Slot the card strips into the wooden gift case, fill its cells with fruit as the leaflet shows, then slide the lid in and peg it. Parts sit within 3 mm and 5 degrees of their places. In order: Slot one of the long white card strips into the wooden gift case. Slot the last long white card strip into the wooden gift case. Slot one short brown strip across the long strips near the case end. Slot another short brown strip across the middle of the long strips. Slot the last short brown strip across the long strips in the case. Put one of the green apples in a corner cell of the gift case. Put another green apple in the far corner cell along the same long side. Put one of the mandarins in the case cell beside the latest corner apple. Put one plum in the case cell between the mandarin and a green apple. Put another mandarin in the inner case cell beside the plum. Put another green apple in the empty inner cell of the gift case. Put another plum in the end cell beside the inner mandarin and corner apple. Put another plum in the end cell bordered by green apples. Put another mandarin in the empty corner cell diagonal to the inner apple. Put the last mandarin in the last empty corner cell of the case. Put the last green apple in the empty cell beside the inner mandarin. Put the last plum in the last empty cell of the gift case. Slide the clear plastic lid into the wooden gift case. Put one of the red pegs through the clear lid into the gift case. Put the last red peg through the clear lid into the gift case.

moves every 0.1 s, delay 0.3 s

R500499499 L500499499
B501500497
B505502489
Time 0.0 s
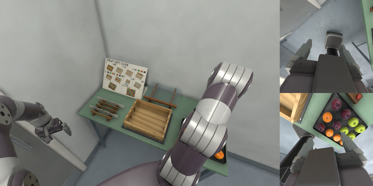C547 R583676347500600500592500539094e559560315 L392666321501600500592499540094e416557280

B510503477
B515505466
B519506456
B523507445
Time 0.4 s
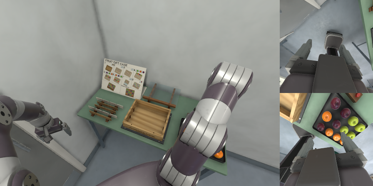C547 R583676348500600500592500539094e559560316 L391665321501600500592499540094e416557279

B526507437
B530508430
B533509424
B534509420
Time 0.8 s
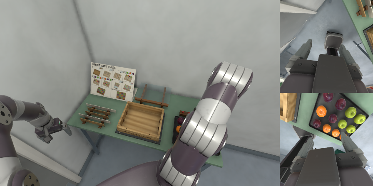C547 R583675347500600499592500539094e559560316 L392666321501600500592499540094e417557277

L499500499 B535509417
B536509417
B535509419
B534509421
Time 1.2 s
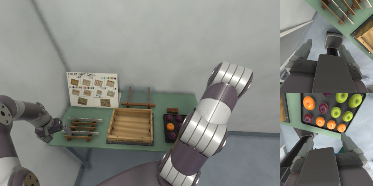C547 R583675347500600500592500539094e559560316 L392666321501600500592499540094e417557276

B531508426
B528507434
B525507441
B522507449
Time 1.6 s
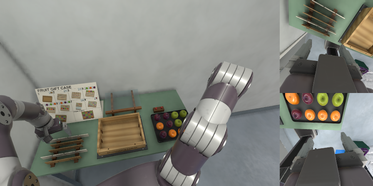C547 R583676347500600499592500539094e559560315 L392666321501600499592499540094e417557276

B517505460
B512504471
R500499498 B508502482
hold
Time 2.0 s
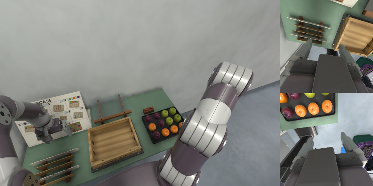C547 R583676347500600499592500539094e559560315 L392666321501600499592499540094e417557277

hold
hold
hold
hold
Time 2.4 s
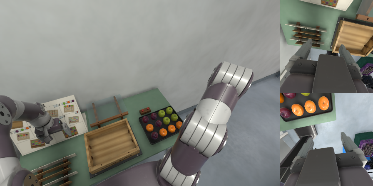C547 R583676347500600499592500539094e560560314 L392666320501600499592499540094e416557279

L496504498500505500496
L493508495500510500490
L490512492500515500500
L488514491500518500494
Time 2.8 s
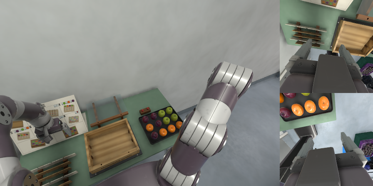C547 R583676347500600499592500539094e559560315 L392666321501600500592499540094e416557280

L487516491500519500500
L486516491500519500493
L486516491500519500500
L487516491501519501494
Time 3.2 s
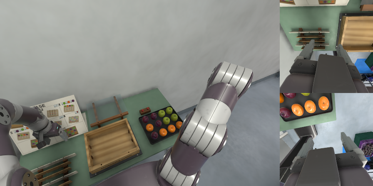C547 R583676347500600499592500539094e559560315 L387671318501600499598499518078e413560281

L487516491501519501500
L487515491500519500494
L487516491500520500500
L487516492500520501493
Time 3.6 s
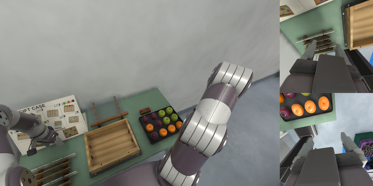C547 R583676347500600499592500539094e559560315 L382678315501600500600499491065e408564282

L487516492500519501500
L487515491500519500494
L487516491500519500500
L487515491500519501494
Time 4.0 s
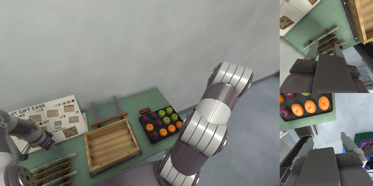C547 R583676347500600499592500539094e559560315 L377685312501600500593499462052e403569282

L487516491500519501500
L487516492500519500494
L487516492501519500500
L487515491501519501493
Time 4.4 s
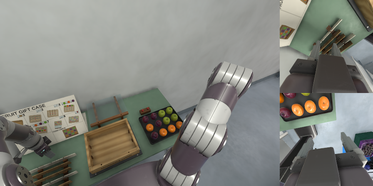C547 R583675347500600499592500539094e560560315 L371692309501600499579499439040e398574283

L487515491500519501500
L487515492500519500497
L489513493500516500500
L492509495500511501500
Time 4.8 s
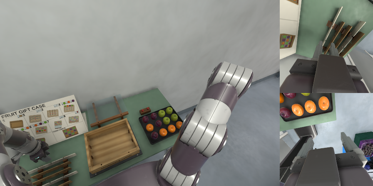C547 R583675347500600499592500539094e560560315 L366699305501600500559500419027e393580282

L496504497500506501500
hold
hold
hold
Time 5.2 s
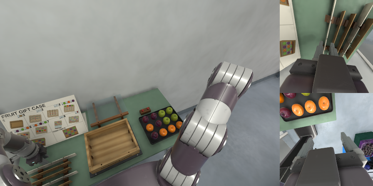C547 R583675347500600499592500539094e560560315 L362704303500600499541499409024e389585281

hold
hold
L500498498
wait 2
L501500499
hold
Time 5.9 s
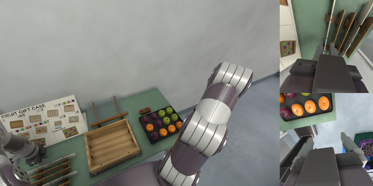C547 R583675347500600499592500539094e560560315 L362704303500600499540499409024e389586281

L501501499
L501510499
L502520499
L502528499
L502530499501500500500
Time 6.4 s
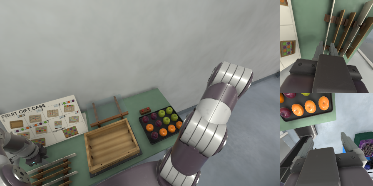C547 R583675347500600499592500539094e560560315 L362704303500600499541499409024e389586281

L501527499
L500521499
L500511499
hold
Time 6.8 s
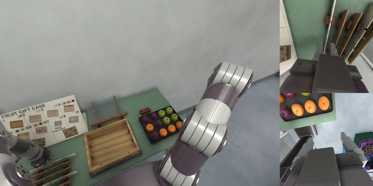C547 R583675347500600499592500539094e560560315 L363714303501600499541499409024e387594283

hold
L501499499500500500476
hold
hold
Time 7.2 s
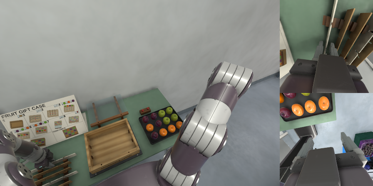C547 R583675347500600499592500539094e560560315 L363720303500600500541500409024e386599284

hold
L500499499
hold
hold
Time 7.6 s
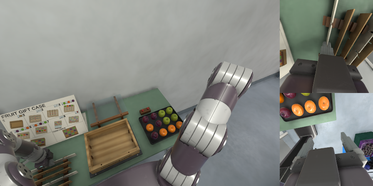C547 R583676347500600499592500539094e560560315 L363720303500600500541500409002e386599284

L500487499
L500473499
L502459499
L505453500
L517458507500499499500
L531471514500497499500
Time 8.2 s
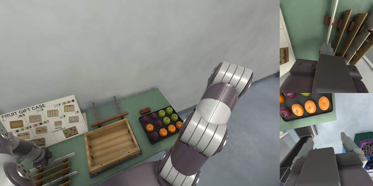C547 R583675347500600499592500539094e560560315 L363715303500600500541500409002e387595283

L542484520499496499500
L547494523500496499500
L550499523500497499500
L550500522500496499500
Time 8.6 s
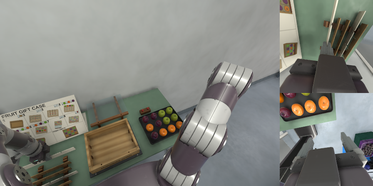C547 R583675347500600500592500539094e560560315 L369699306500600500542500409002e394580283

L550499522501496499500
L549500522501496499500
L550500523500496499500
L549500523500496499500
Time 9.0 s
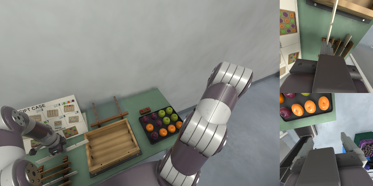C547 R583676347500600499592500539094e559560315 L389698315500600499547499412002e406577290

L550500523501496499500
L549500522501496499500
L549500522501496499500
L547500521500496499500
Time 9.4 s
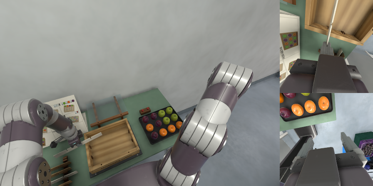C547 R583676347500600499592500539094e559560315 L408698325500600499552499415002e420577297

L539500517500497499500
L529499513501498499500
L515499506501499499500
L505499501
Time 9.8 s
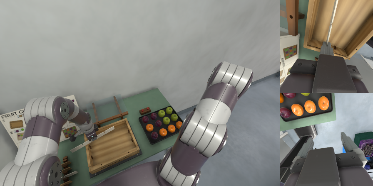C547 R583676347500600499592500539094e559560315 L428698334499600499557500418002e433578301

L501500499
hold
L502500500
L513500503
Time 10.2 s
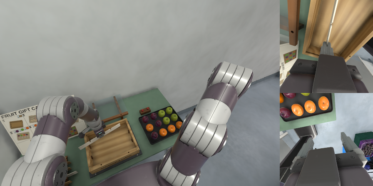C547 R583676347500600499592500539094e559560315 L435698337500600500559500419002e438579303

L524502507
L525504508
L520506507
L510509504
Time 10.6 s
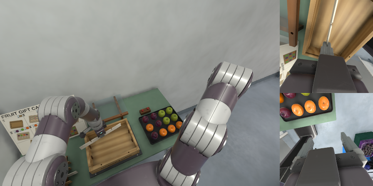C547 R583676347500600499592500539094e559560315 L438698338500600500559500419002e439580303

L503512500500501499500
L499514499500506499500
L499514499501512500500
L500513499501514500500
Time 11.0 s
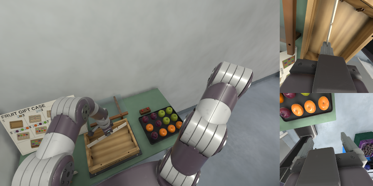C547 R582676347500600499592500539094e559560315 L446701341500600499559500419002e444584305

L500511499501513500500
L500510499500508500500
L499509499
L499509499
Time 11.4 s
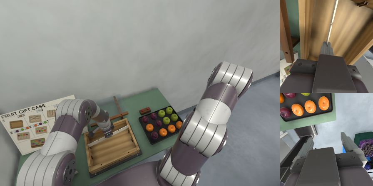C547 R583676347500600499592500539094e559560315 L446707341500600500547499412002e445588307

L499508499
L500504499
L500501499
hold
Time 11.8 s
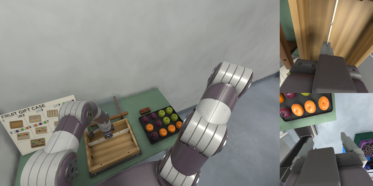C547 R583676347500600499592500539094e559560315 L446711341500600499540499409002e445592308

hold
L499507499
L499515499
L500516499
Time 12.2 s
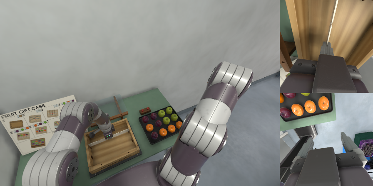C547 R583676347500600499592500539094e559560315 L446713341500600499541499409002e445593309

L500511499
L500506499
L500504499500500500522
hold
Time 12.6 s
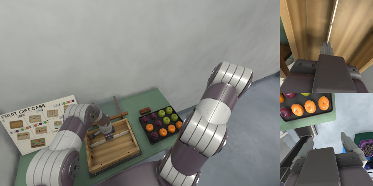C547 R583676347500600499592500539094e559560315 L446718341500600499540499409002e445598310

hold
L499499499
L499497498
L499486498
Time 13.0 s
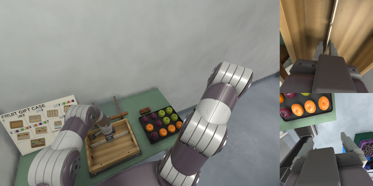C547 R583676347500600499592500539094e559560315 L446720342500600499540499409024e445600310

L499472498
L498458498
L494453494
L482464483
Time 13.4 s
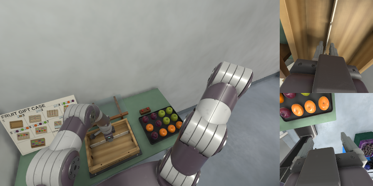C547 R583676347500600499592500539094e559560315 L446716341500600499540499409024e445598310

L469481471
L460494465
L457500463
L458503462
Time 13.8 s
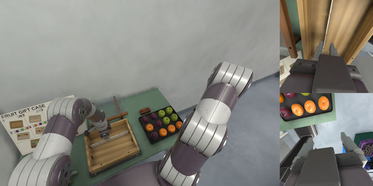C547 R582676347500600499592500539094e559560315 L441701337501600500540500409024e442583304

L458503462
L458503462
L457503462
L457503461
